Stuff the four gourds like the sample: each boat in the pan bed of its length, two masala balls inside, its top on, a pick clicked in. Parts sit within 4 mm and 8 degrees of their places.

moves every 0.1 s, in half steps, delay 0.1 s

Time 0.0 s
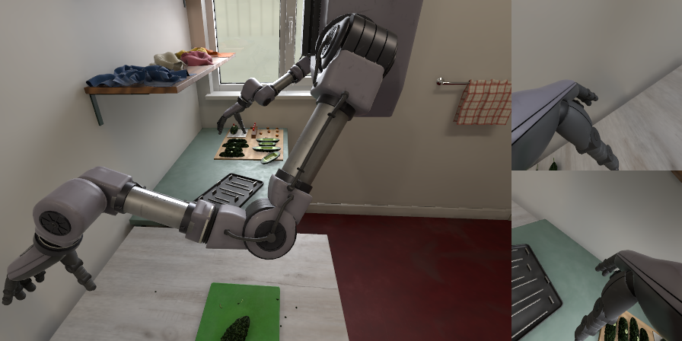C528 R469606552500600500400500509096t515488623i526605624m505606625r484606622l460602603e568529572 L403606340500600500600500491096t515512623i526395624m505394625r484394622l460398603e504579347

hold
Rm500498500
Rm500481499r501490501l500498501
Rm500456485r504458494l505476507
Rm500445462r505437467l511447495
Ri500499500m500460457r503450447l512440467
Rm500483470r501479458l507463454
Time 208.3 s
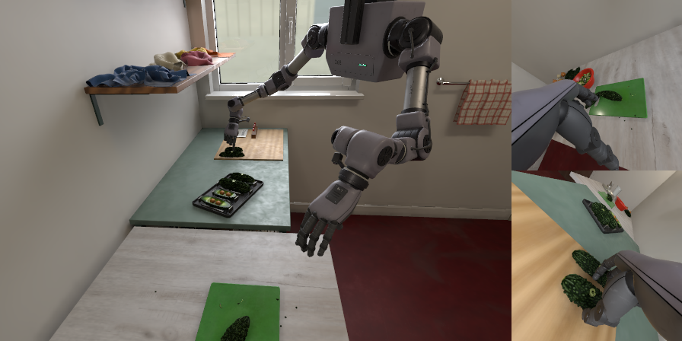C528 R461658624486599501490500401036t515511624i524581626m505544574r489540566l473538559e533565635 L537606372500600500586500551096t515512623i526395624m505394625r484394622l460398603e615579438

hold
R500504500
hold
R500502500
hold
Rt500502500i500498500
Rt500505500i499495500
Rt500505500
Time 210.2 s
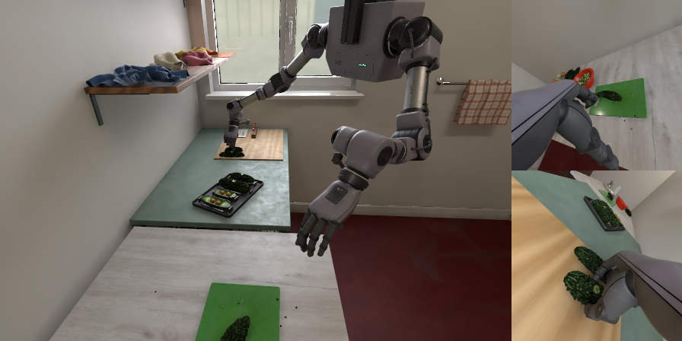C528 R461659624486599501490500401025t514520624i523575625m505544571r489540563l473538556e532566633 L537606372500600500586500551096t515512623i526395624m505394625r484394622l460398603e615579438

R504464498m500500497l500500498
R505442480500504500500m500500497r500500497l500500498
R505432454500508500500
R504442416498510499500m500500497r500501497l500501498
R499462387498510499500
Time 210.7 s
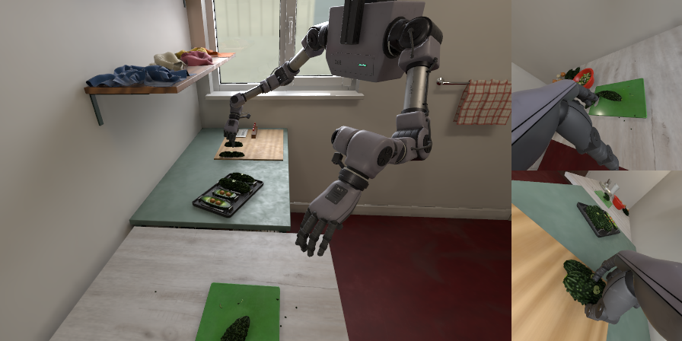C528 R462646615486599503485501401025t514520624i523575625m505544566r488541558l473538554e539558645 L537606373500600500586500551096t515512623i526395624m505394625r484394622l460398603e615579438

R496478369497512501500t503511498m500500497r500501498l500501498
R493488365499514502500
R492494367500514500500
R491498368500512500500m500501499r500501499l500501499
R491500368499512502500
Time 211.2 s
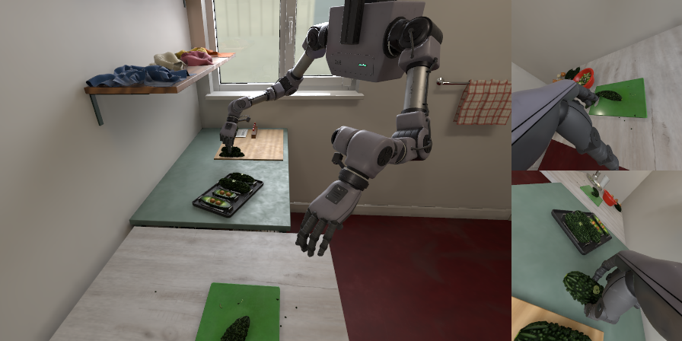C528 R460643581487599504474500403025t515520624i523575625m505544563r488542556l472539551e544575630 L537606372500600500586500551096t515512623i526395624m505394625r484394622l460398603e615579438

R491500368499512502500
R491500368500514500500
R490500370502514501500
R490500370502512501500
R492500371500512500500
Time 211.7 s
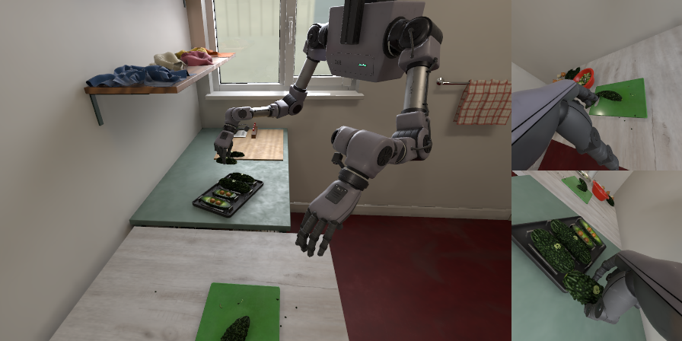C528 R458643547487599505463500407025t515520624i523575625m505545563r488542556l472540551e545590596 L537606372500600500586500551096t515512623i526395624m505394625r484394622l460398603e615579438

R492500371500512500500
R493500369502512501500
R493500369502512501500
R492502371499512502500
R492506385499512502500
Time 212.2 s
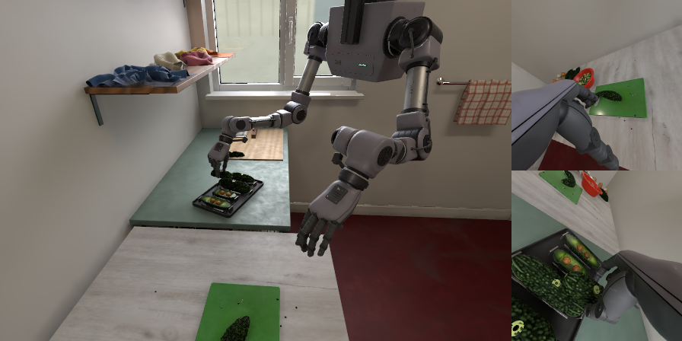C528 R455643513488599506453500412025t515520624i523575625m505545563r488542556l472540551e544589563 L537606372500600500586500551096t515512623i526395624m505394625r484394622l460398603e615579438

R494508403501510503500
R496514434502506501500
R497518463500504500500
R499516486
hold
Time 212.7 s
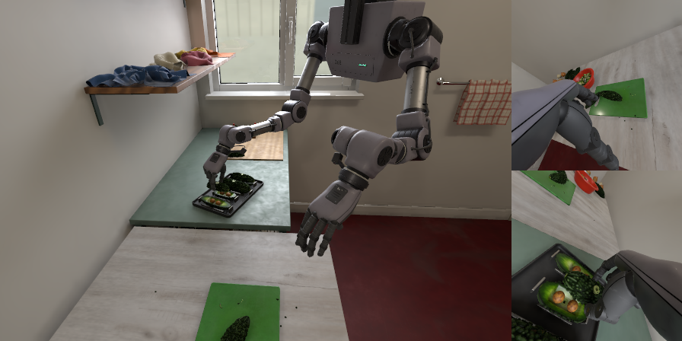C528 R454647497489599508448501414025t515520624i523575625m505545563r488542556l472540551e541583550 L537606372500600500586500551096t515512623i526395624m505394625r484394622l460398603e615579438

hold
hold
hold
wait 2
R509504505
R520510510
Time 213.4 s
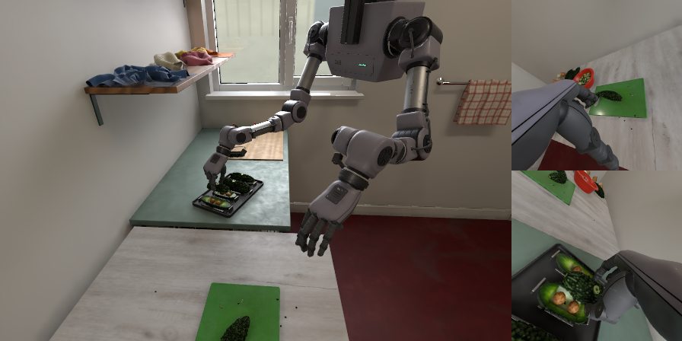C528 R455647497488599507448500414025t515520624i523575625m505545563r488542556l472540551e542584550 L537606372500600500586500551096t515512623i526395624m505394625r484394622l460398603e615579438

R528516512
R528520512
R519522507
R511526505
R506524501
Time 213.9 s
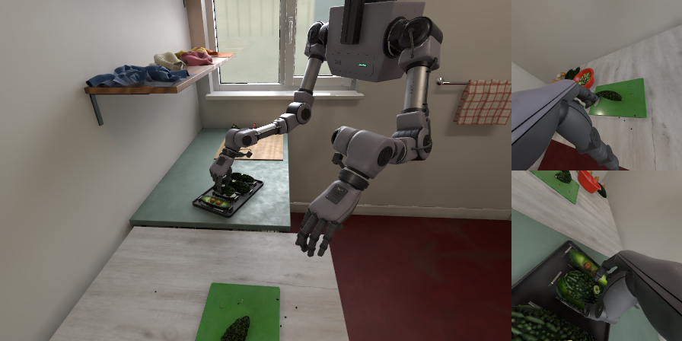C528 R460652500488599507448500414025t515520624i523575625m505545563r488542556l472540551e547586552 L537606372500600500586500551096t515512623i526395624m505394625r484394622l460398603e615579438

R502518501
R500510500
hold
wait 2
Rt500506499i499494499
Rt500499500i500499500
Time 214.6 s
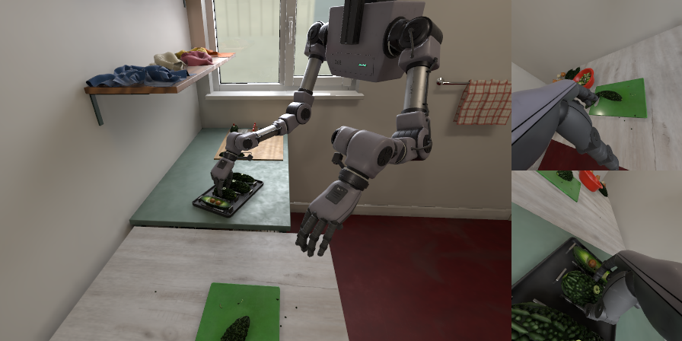C528 R461655500488599507448500414025t515520624i523575625m505545563r488542556l472540551e547586552 L537606372500600500586500551096t515512623i526395624m505394625r484394622l460398603e615579438

Ri500501500
hold
Rt501500500i500501500
Rt500499500i500501500
Rt500496500i500504500
Rt500496500
Rt500496500i500502500m500499502r500499502l500499502
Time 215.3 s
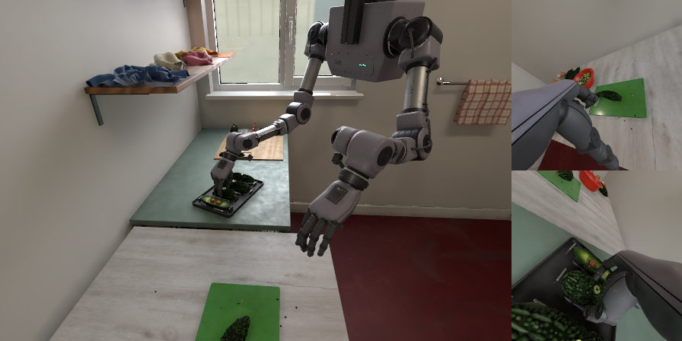C528 R461655500488599507448500414033t514515624i523580625m505545563r488542556l472540551e547586552 L537606372500600500586500551096t515512623i526395624m505394625r484394622l460398603e615579438

Rm500499506r500499505l500499504
R500498500m500498507r500499505l501498505
R500492500m500499507r500499506l500498505
R500486500m500500505r500499505l500499504
R500478500m500501504r500499504l500500503
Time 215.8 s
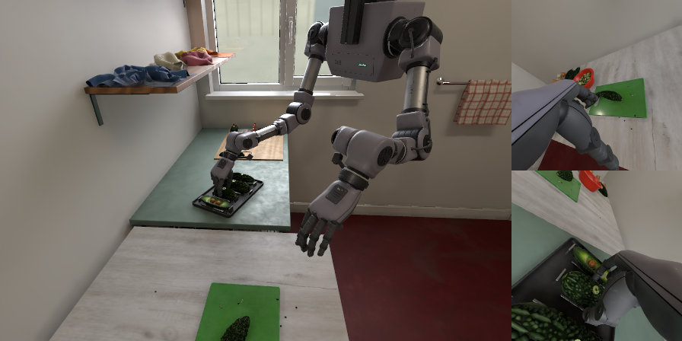C528 R461653500488599507448500414034t514513624i524580625m505543572r489540564l473537558e547586552 L537606372500600500586500551096t515512623i526395624m505394625r484394622l460398603e615579438

R500468504
R501456514r500500501
R501454540500496500500
R500462577500490500500
R499478609500486500500
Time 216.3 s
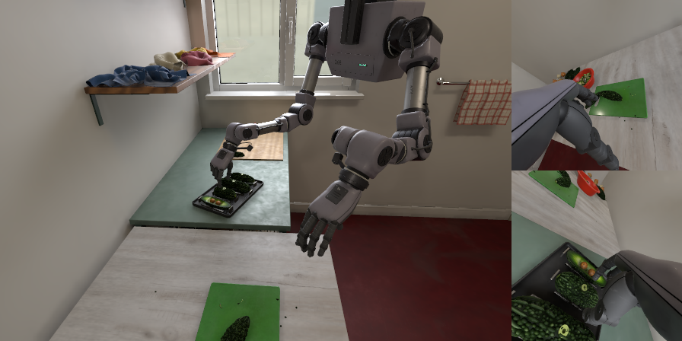C528 R461643508488599507451500413034t514513624i524580625m505544574r489540566l473538559e550589559 L537606372500600500586500551096t515512623i526395624m505394625r484394622l460398603e615579438

R499488626500486500500
R500494631500486500500
R500498631501484498500
R497500632501484498500
R497500632499484497500
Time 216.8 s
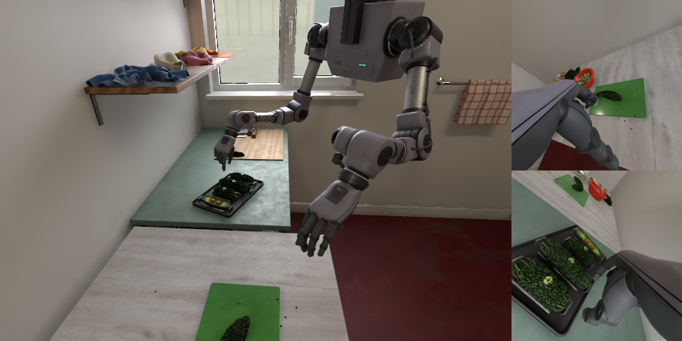C528 R461642542486599506463500407034t514513624i524580625m505544574r489540566l473538559e549592591 L537606372500600500586500551096t515512623i526395624m505394625r484394622l460398603e615579438

R500500631498484499500
R501500634500484500500
R499500633500486500500
R498500630498486499500
R499504633498484499500
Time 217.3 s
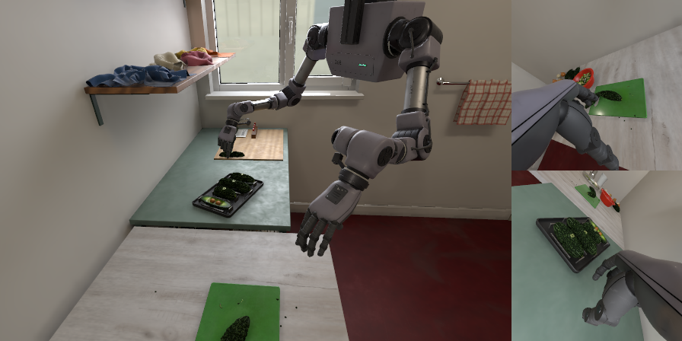C528 R461641576486599503477500403034t514513624i524580625m505544574r489540566l473538559e544577627 L537606372500600500586500551096t515512623i526395624m505394625r484394622l460398603e615579438

R500506631501484498500
R500510619500486500500
R498516604498488499500
R500524577498490499500
R500530542
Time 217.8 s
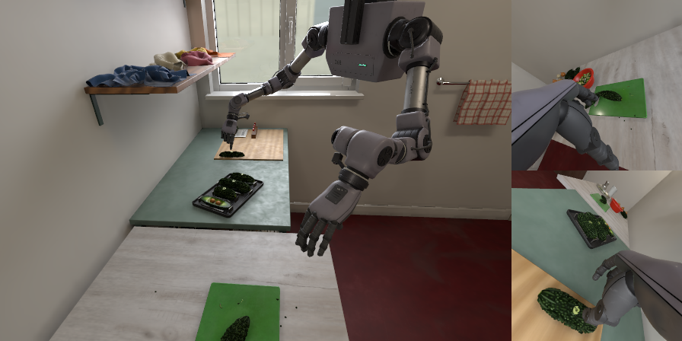C528 R461645605486599501489499401034t514513624i524580625m505544574r489540566l473538559e539562642 L537606372500600500586500551096t515512623i526395624m505394625r484394622l460398603e615579438

R502528513501498498500
R502516501
hold
hold
hold
